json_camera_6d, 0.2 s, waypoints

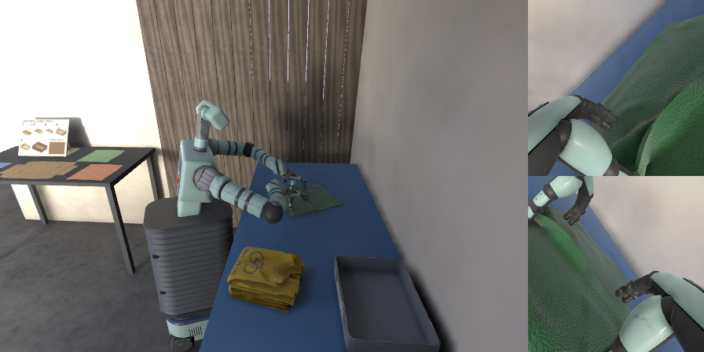R 185 153 1605, 31 81 49, 85 -47 24, 81, tips 15 -5 102, 18 88 105, 3 90 105. L 200 79 1778, 16 87 47, -94 28 -21, 74, tips 13 4 105, 18 -83 105, 3 -82 106. Base. Camera 848, -2 -91 -42
{"right": {"position": [0.185, 0.153, 1.605], "rotation": [-0.429, -0.342, 0.836, 0.848, -0.470, 0.243], "gripper": 0.081, "thumb": [0.015, -0.005, 0.102], "index": [0.018, 0.088, 0.105], "middle": [0.003, 0.090, 0.105]}, "left": {"position": [0.200, 0.079, 1.778], "rotation": [0.311, 0.403, -0.860, -0.936, 0.285, -0.205], "gripper": 0.074, "thumb": [0.013, 0.004, 0.105], "index": [0.018, -0.083, 0.105], "middle": [0.003, -0.082, 0.106]}, "base": [0.000, 0.000, 0.000]}

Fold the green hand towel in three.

{"right": {"position": [0.186, 0.148, 1.602], "rotation": [-0.430, -0.343, 0.835, 0.849, -0.469, 0.244], "gripper": 0.081, "thumb": [0.014, -0.006, 0.103], "index": [0.017, 0.089, 0.105], "middle": [0.003, 0.089, 0.105]}, "left": {"position": [0.206, 0.078, 1.780], "rotation": [0.311, 0.405, -0.860, -0.939, 0.268, -0.213], "gripper": 0.081, "thumb": [0.013, 0.016, 0.102], "index": [0.018, -0.088, 0.104], "middle": [0.003, -0.090, 0.105]}, "base": [0.000, 0.000, 0.000]}
